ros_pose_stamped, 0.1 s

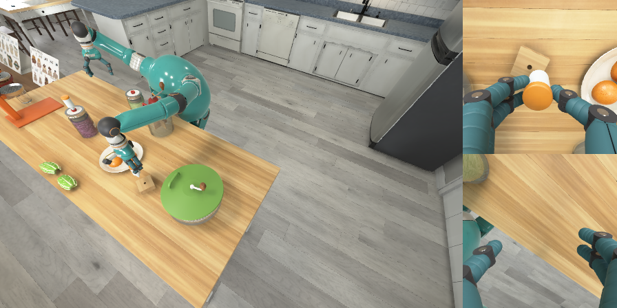R 323 -273 230, 0 0 -100, 71 -71 0, 95, tips 0 -57 146, 12 55 146, -12 55 146. L 637 379 148, 0 -1 -100, 0 -100 1, 24, tips 0 20 145, 12 -20 147, -12 -22 147. Base. Camera 821 987 854, -55 -33 -77, -56 83 5
right_pose: {position: {x: 0.3226, y: -0.2733, z: 0.2295}, orientation: {x: 0.924, y: 0.382, z: 0.001, w: 0.002}}
right_gripper: {position: 0.0952}
right_thumb: {thumb_x: 0.0000, thumb_y: -0.0569, thumb_z: 0.1457}
right_index: {index_x: 0.0115, index_y: 0.0554, index_z: 0.1463}
right_middle: {middle_x: -0.0115, middle_y: 0.0554, middle_z: 0.1463}
left_pose: {position: {x: 0.6366, y: 0.3795, z: 0.1475}, orientation: {x: 1.000, y: 0.000, z: 0.002, w: 0.003}}
left_gripper: {position: 0.0243}
left_thumb: {thumb_x: 0.0000, thumb_y: 0.0204, thumb_z: 0.1454}
left_index: {index_x: 0.0115, index_y: -0.0205, index_z: 0.1469}
left_middle: {middle_x: -0.0115, middle_y: -0.0216, middle_z: 0.1466}
base: {forward: 0.0000, left: 0.0000, turn_left: 0.000}

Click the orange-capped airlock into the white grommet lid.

right_pose: {position: {x: 0.3224, y: -0.2735, z: 0.2294}, orientation: {x: 0.924, y: 0.381, z: 0.001, w: 0.001}}
right_thumb: {thumb_x: 0.0000, thumb_y: -0.0568, thumb_z: 0.1458}
right_index: {index_x: 0.0115, index_y: 0.0561, index_z: 0.1462}
left_pose: {position: {x: 0.6292, y: 0.3372, z: 0.1807}, orientation: {x: 1.000, y: 0.000, z: 0.001, w: 0.002}}
left_gripper: {position: 0.0095}
left_thumb: {thumb_x: 0.0000, thumb_y: 0.0132, thumb_z: 0.1434}
left_index: {index_x: 0.0115, index_y: -0.0137, index_z: 0.1448}
left_middle: {middle_x: -0.0115, middle_y: -0.0170, middle_z: 0.1451}
base: {forward: -0.0001, left: 0.0001, turn_left: 0.000}
